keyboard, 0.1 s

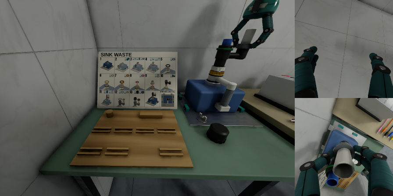R 417 -3 479, 0 100 1, 49 1 -87, 45, tips 0 -32 145, 12 30 146, -12 30 146. L -145 -617 117, -77 10 63, 20 97 10, 126, tips 0 75 145, 12 -74 147, -12 -74 147. Base. Head -27 29. Camera 285, 0 48 88, 100 0 0

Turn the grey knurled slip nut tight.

R> x15 thumb 0 -2 1 index 0 1 0 middle 0 1 0
